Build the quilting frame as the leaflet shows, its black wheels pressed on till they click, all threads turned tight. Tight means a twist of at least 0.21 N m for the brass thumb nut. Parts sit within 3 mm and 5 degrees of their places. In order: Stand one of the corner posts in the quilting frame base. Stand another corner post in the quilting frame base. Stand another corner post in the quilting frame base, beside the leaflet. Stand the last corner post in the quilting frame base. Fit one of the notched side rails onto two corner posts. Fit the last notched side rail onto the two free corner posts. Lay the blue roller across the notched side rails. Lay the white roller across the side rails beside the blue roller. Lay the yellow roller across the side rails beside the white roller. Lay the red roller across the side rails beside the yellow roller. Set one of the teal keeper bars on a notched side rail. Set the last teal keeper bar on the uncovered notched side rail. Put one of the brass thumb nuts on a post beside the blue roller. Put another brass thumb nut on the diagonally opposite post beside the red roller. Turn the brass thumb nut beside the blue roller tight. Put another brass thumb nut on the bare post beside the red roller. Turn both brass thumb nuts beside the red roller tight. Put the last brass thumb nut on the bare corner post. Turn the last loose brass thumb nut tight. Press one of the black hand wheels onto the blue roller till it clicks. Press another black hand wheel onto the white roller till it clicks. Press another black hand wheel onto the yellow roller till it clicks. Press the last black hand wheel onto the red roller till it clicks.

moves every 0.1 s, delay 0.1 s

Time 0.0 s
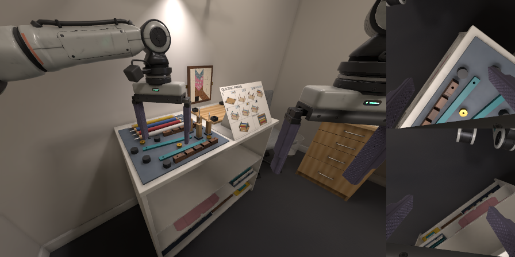C528 R561554298500600500402500519128e611499243 L477557338500600500402500519128e416503296 E511528

hold
R500498500 L500498500
R500494500e500494500 L500494500e500494500
R500488500e500487500 L500488500e500487500
R500482500e500482500 L500482500e500482500
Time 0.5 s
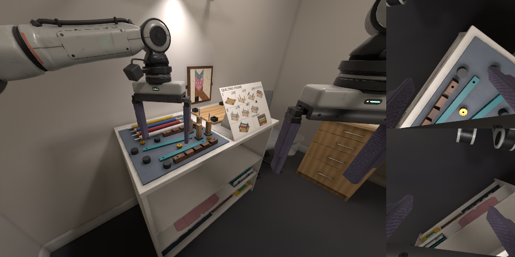C528 R561554298500600500402500519128e611498243 L477557338500600500402500519128e416503296 E511528

R500478500e500480500 L500478500e500480500
R500474500e499478500 L500474500e501478499
R500476500e499479500 L500476500e501478499
R500479500e500480500 L500479500e500480500
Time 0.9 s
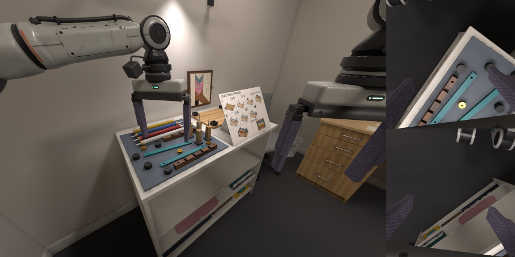C528 R561552298500600500402500519128e611498243 L477555338500600500402500519128e417502296 E511528

R500480500e500480500 L500480500e500480500
R500481500e500480500 L500482500e500480500
R500481500e500480500 L500481500e500480500
R500482500e500480500 L500481500e500481501
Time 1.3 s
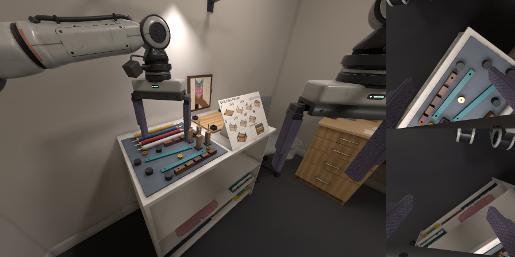C528 R561552298500600500402500519128e611498243 L477556338500600500402500519128e417502296 E511528

R500481500e500480500 L500480500e500480500
R500480500e500480500 L500480500e500480500
R500480500e500480500 L500480500e500480500
R500481500e500480500 L500481500e500480500
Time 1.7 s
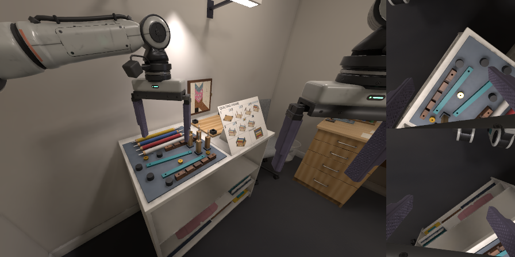C528 R561552298500600500402500519128e611498243 L477556338500600500402500519128e417503296 E511528

R500480500e500480500 L500481500e500480500
R500479500e500480500 L500480500e500480500
R500480500e500481500 L500480500e500481500
R500482500e500482501 L500481500e500481500
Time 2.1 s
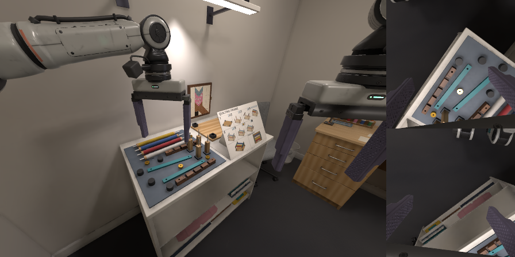C528 R561552298500600500402500519128e611498243 L477556338500600500402500519128e417502296 E511528

R500485500e501482501 L500485500e499482501
R500490500e502485500 L500490500e498485501
hold
hold
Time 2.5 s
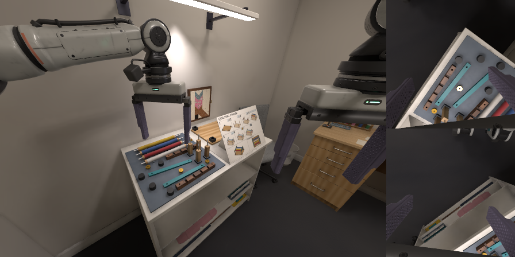C528 R561554298500600500402500519128e611499244 L477558338500600500402500519128e416503296 E511528

hold
hold
hold
hold
B504500495
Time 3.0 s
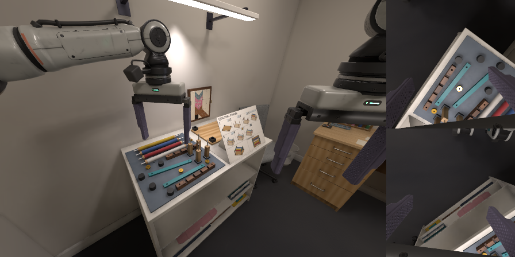C528 R561554298500600500402500519128e611499244 L477557338500600500402500519128e416503296 E511528

B510500485
B517500474
L502501502 B524499463
R501500500 B530498454
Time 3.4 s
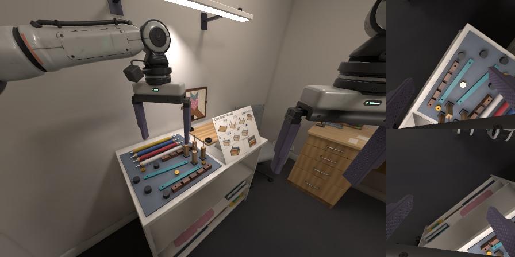C528 R561554298500600500402500519128e612499243 L477557338500600500402500519128e418503299 E511528

B536498446
L502500500 B541498438
B545498432
B548497427
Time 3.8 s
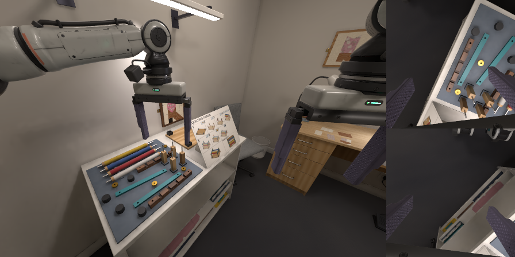C528 R561554298500600500402500519128e613499243 L478557338500600500402500519128e420503301 E511528

B550496423
R502500500 B551496421
B551496421
B551496422
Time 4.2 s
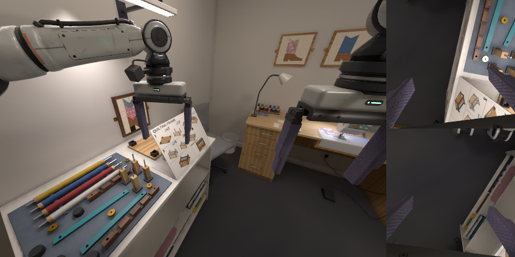C528 R562554298500600500402500519128e613499242 L478557337500600500402500519128e420503301 E511528

R500500499 B549496425
B547497429
B543498434
B539498440
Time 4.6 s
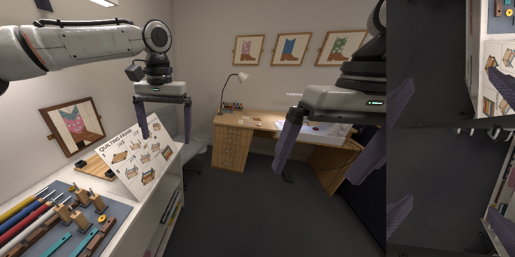C528 R562554298500600500402500519128e613499242 L478557337500600500402500519128e419503300 E511528

R499500500 B534498448
B528499457
B521499467
L498499499 B514500477
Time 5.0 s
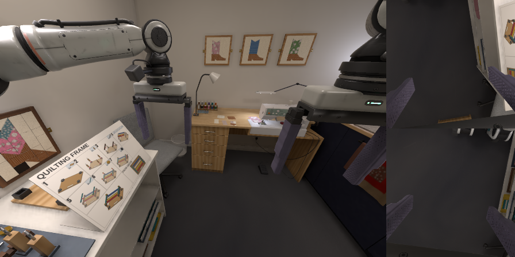C528 R561554298500600500402500519128e612499243 L478558337500600500402500519128e418503297 E511528

R499499499 B508500488
L498499499
R498499500
hold
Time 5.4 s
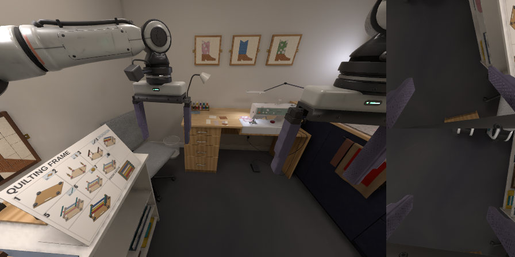C528 R561554298500600500402500519128e611499243 L477557337500600500402500519128e416503296 E511528

hold
hold
hold
B504500503
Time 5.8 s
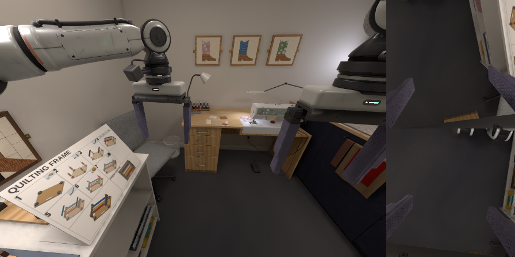C528 R561554298500600500402500519128e611499244 L477557337500600500402500519128e416503296 E511528

B512500509
B521500515
B530501521
B538501526
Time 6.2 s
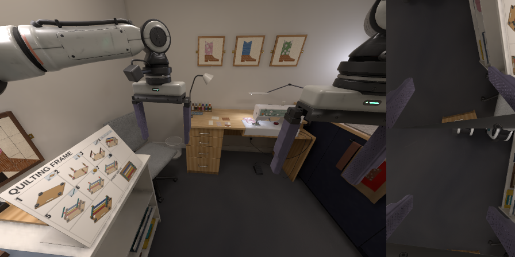C527 R561554299500600500402500519128e611499247 L477557338500600500402500519128e416503297 E511528

R499500501 B545501532
L499501501 B551501536
B557502540
B562503544
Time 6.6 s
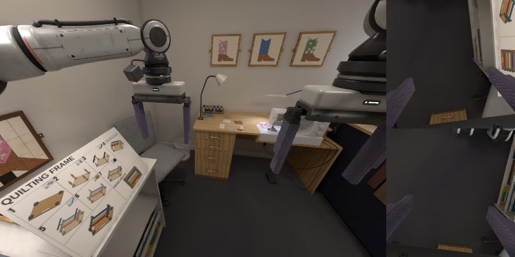C528 R561554299500600500402500519128e611499249 L477557338500600500402500519128e415503298 E511528

B565503547
B567503548
B569503549
B570503549
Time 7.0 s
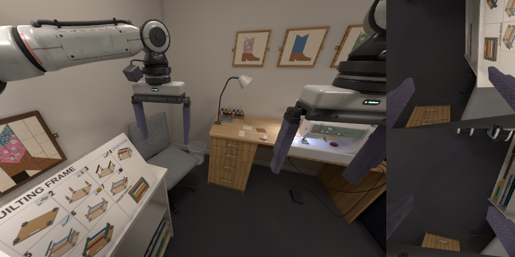C528 R561554299500600500402500519128e611499250 L477557338500600500402500519128e415503298 E511528

R499500501 B569503549
B567503548
B564503546
B560503543
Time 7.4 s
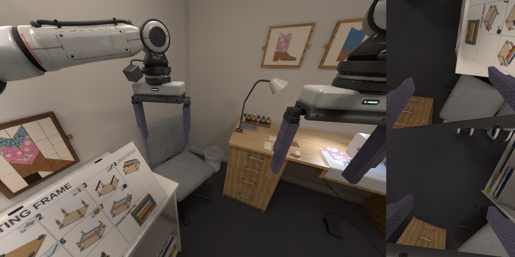C528 R561554299500600500402500519128e611499249 L477557337500600500402500519128e415503298 E511528

B555502539
R500500499 B550501535
B543501530
B535501525
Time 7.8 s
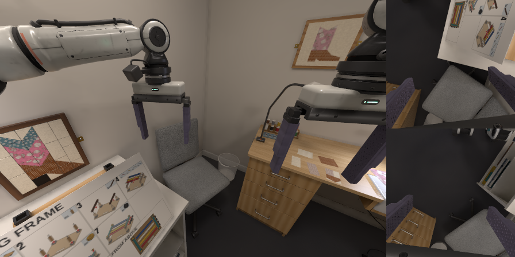C528 R561554299500600500402500519128e611499247 L477557337500600500402500519128e415503297 E511528

B527501520
L500499498 B519500514
L501499499 B511500507
B503500503
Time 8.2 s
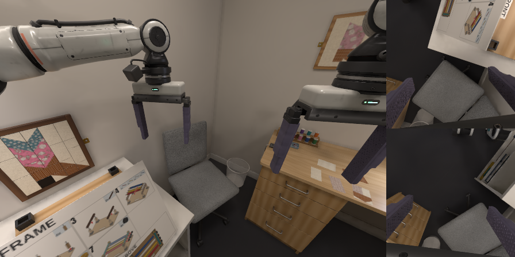C528 R561554298500600500402500519128e611499244 L477558337500600500402500519128e416503296 E511528

R501499498 B500500505
B499500511
B500500518
B500500524
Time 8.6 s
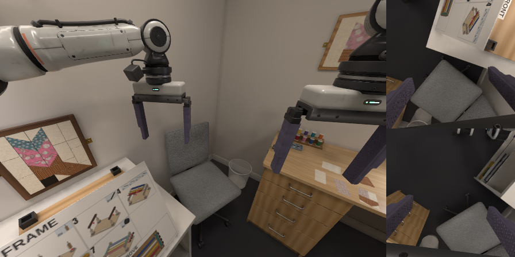C528 R561554298500600500402500519128e611499245 L477557338500600500402500519128e415503296 E511528

R499500501 L499500500 B501500530
B501500535
B500500541
B500500547
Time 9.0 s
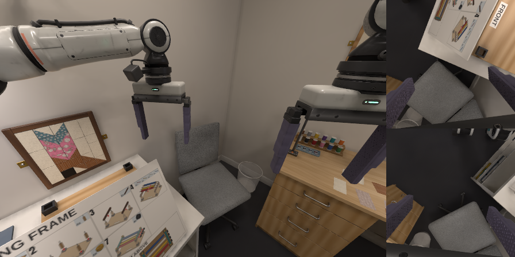C528 R561554299500600500402500519128e610499246 L477557338500600500402500519128e414503295 E511528

L499500499 B500500552
R499500500 B500500556
B500500561
B500500566
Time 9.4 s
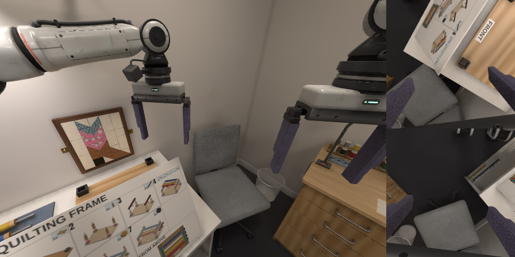C528 R561554299500600500402500519128e610499247 L477557337500600500402500519128e414503294 E511528

B500500569
B500500572
B500500576
L499500500 B500500579
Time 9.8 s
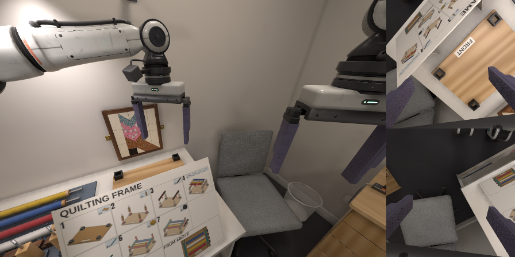C528 R561554299500600500402500519128e610499247 L477557337500600500402500519128e413503293 E511528

B500500581
B500500582
R500500500 B500500583
B500500584
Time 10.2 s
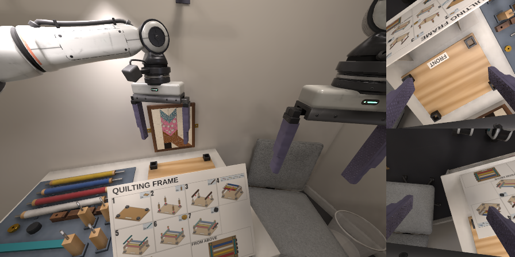C528 R561554299500600500402500519128e610499248 L477557337500600500402500519128e413503293 E511528

B500500585
B500500585
B500500584
R500500500 B500500583
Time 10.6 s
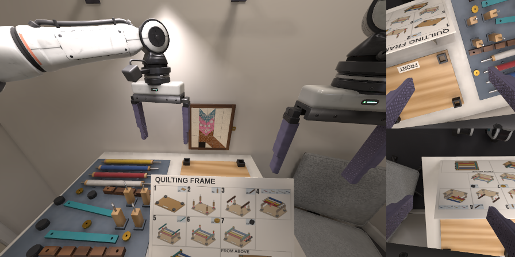C528 R561554299500600500402500519128e610499248 L477557337500600500402500519128e413503293 E511528

B500500582
B500500580
B500500577
B500500574
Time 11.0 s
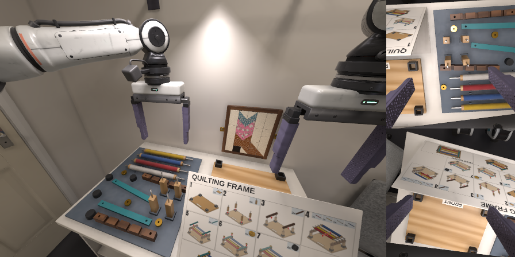C528 R561554299500600500402500519128e610499247 L477557337500600500402500519128e413503293 E511528

B500500571
B500500568
B500500564
B500500559
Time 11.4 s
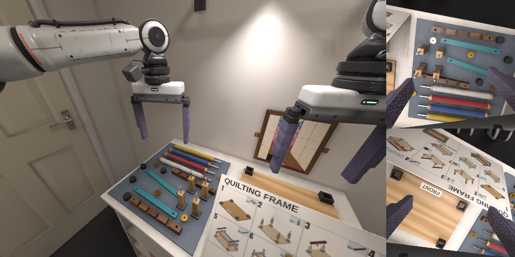C528 R561554299500600500402500519128e610499247 L477557337500600500402500519128e414503294 E511528

L501500500 B500500554
B500500550
B500500545
B500500539
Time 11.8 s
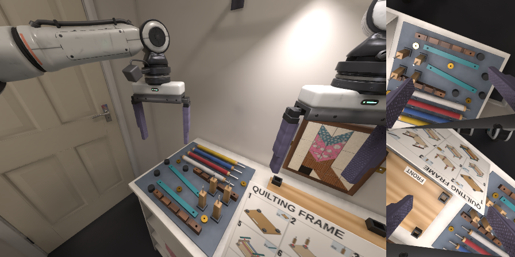C528 R561554299500600500402500519128e610499246 L477557337500600500402500519128e414503295 E511528

B500500533
R501500499 L501499500 B500500527
B500500521
L501500500 B500500515
